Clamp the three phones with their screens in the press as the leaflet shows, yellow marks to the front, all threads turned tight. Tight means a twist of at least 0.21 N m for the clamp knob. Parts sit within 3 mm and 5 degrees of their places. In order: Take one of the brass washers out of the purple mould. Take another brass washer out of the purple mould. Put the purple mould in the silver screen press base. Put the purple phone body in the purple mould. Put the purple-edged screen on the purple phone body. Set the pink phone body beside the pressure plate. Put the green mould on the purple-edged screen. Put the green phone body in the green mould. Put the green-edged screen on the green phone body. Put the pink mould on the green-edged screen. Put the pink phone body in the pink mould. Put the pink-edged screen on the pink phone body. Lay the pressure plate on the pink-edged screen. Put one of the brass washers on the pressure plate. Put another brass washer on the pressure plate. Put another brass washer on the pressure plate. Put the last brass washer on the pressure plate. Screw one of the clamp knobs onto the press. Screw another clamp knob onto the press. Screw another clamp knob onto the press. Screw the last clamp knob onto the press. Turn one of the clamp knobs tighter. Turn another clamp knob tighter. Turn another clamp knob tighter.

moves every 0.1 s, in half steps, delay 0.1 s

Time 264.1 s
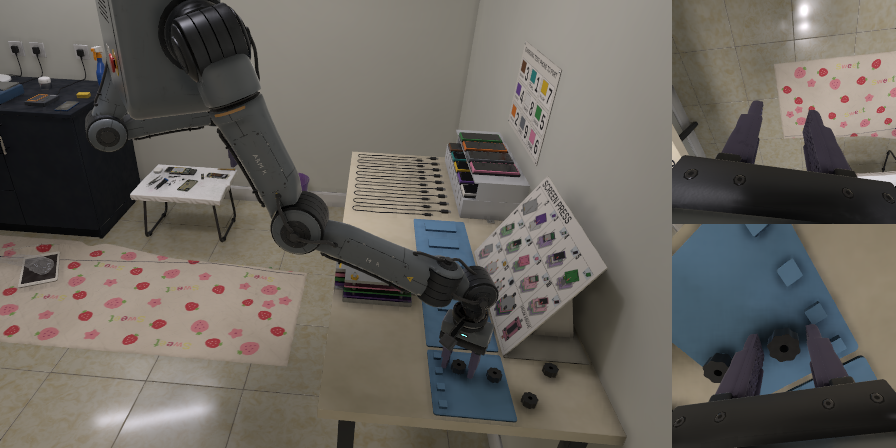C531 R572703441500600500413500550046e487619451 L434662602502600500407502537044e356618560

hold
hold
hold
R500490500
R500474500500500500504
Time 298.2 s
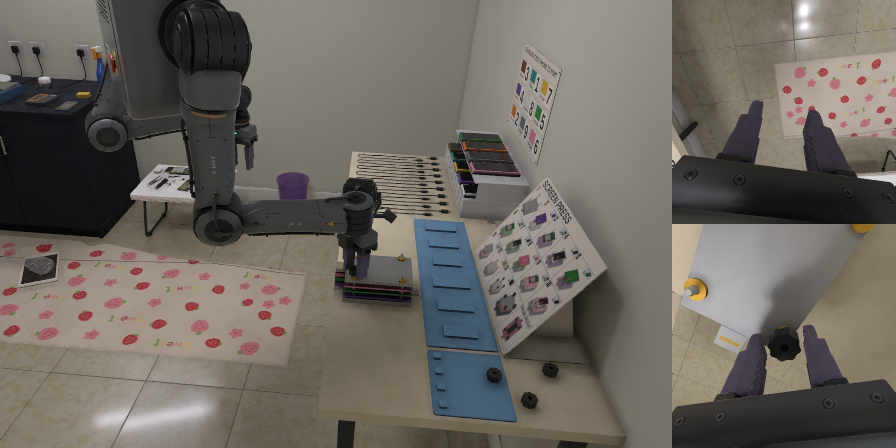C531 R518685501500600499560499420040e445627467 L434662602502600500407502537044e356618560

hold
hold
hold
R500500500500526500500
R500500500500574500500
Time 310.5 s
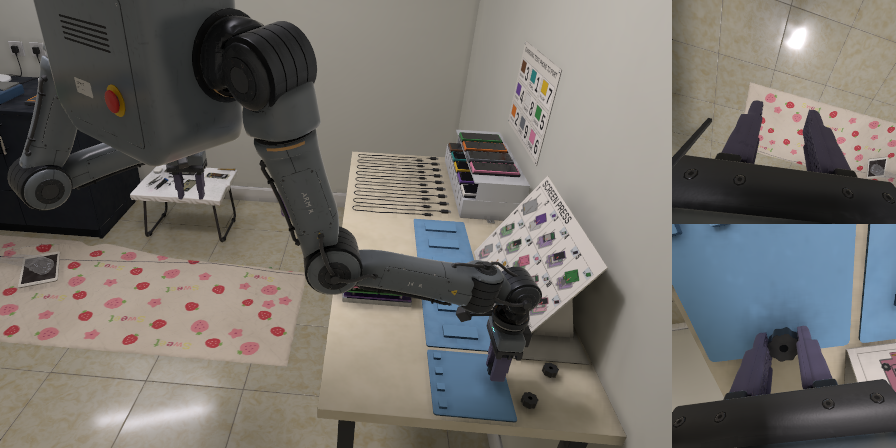C531 R590695436501600500503500600029e500625428 L408662552502600500400502499044e352618483

R478414549500442502500
R469428568500418502500
R463450579500402502500
R461472581500396502500
R460484583500396502500
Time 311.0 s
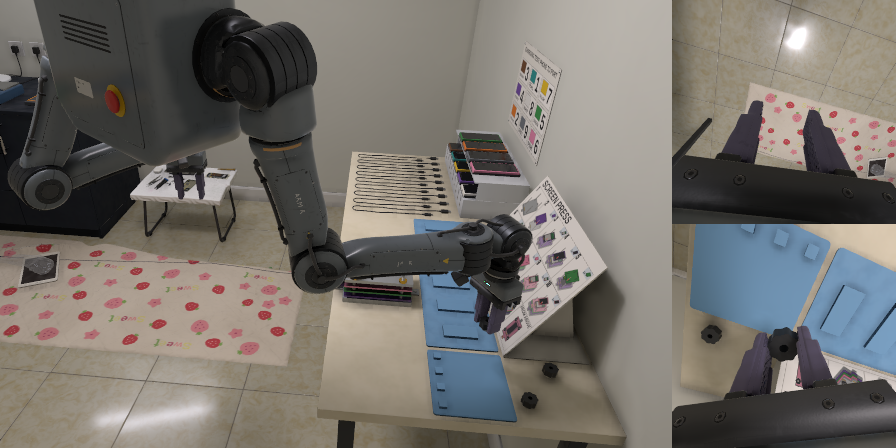C531 R582676452501600499439501579029e494626432 L408662552502600500400502499044e352618483

R462492585500396502500
R462498585500396502500
R462502583500396502500
R462502581500396502500
R462500583502398500500
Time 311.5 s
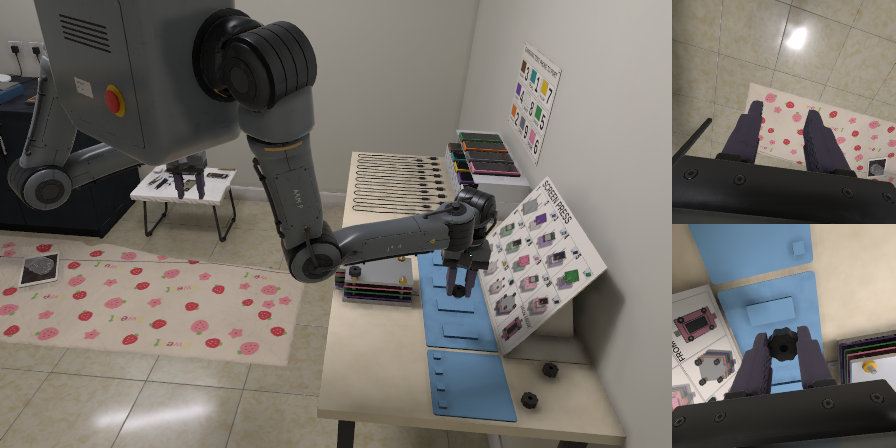C531 R572675475500600499400500491029e493625440 L408662552502600500400502499044e352618483

R462500583502398500500
R461502581500396502500
R462500583500396502500
R462500583500398502500
R463500581500398502500
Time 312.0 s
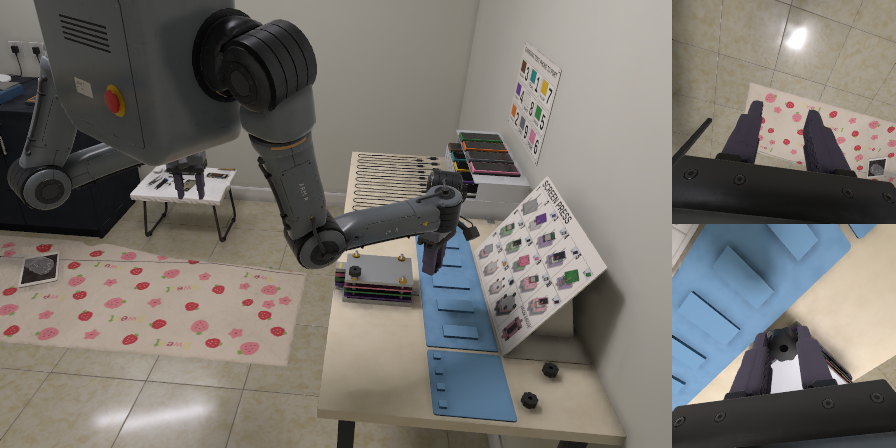C531 R561675498501600499454499411029e495623449 L408662552502600500400502499044e352618483

R463500581500398502500
R462500583502398502500
R466500571502410502500e524484526
R475500555500430500500e519488517
R484500534500454500500
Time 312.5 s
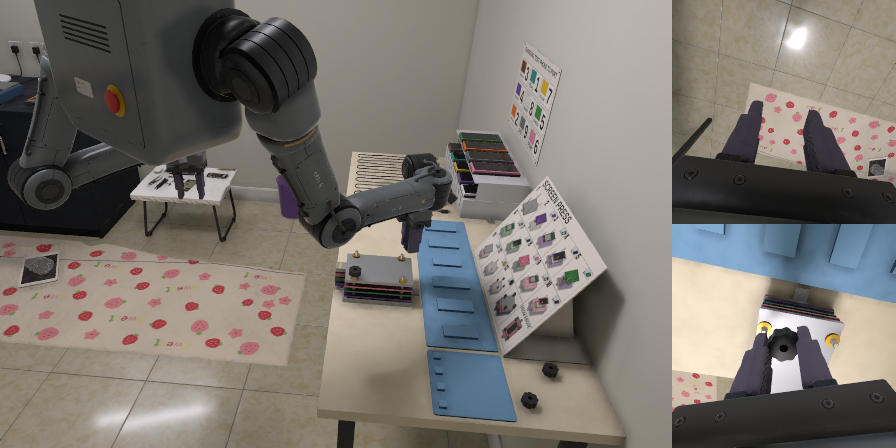C531 R551675519500600499542499409029e502618457 L408662552502600500400502499044e352618483

R493500515
R497500504502496500500
R498502500
hold
hold
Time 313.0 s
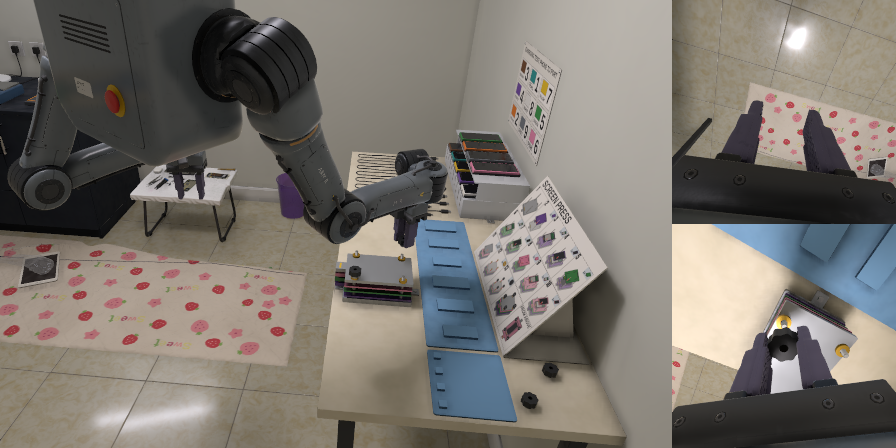C531 R550676522501600499555499416029e503618458 L408662552502600500400502499044e352618483

hold
R502514500
R502528500
R502528498
R502522498
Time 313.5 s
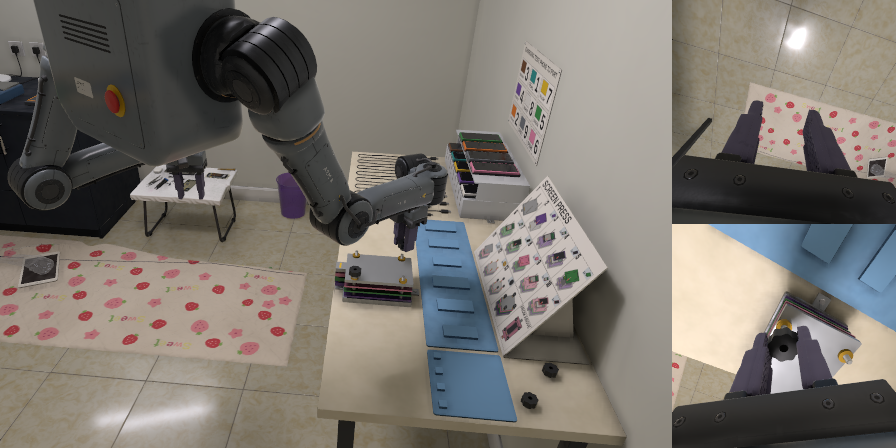C531 R550680522501600499555499416029e507617455 L408662552502600500400502499044e352618483

R500516500
R500512500
R500512500
R500512500
R498514498
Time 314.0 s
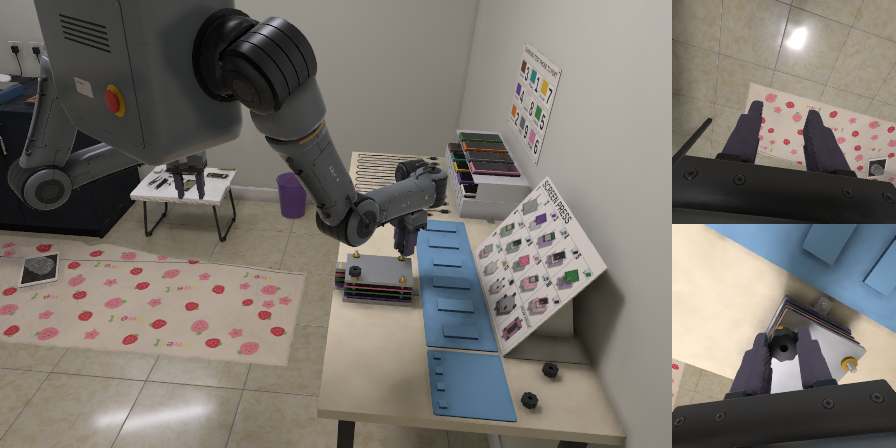C531 R550682522500600499555499416029e509617454 L408662552502600500400502499044e352618483

hold
hold
R496504497
R496494497
R496480497
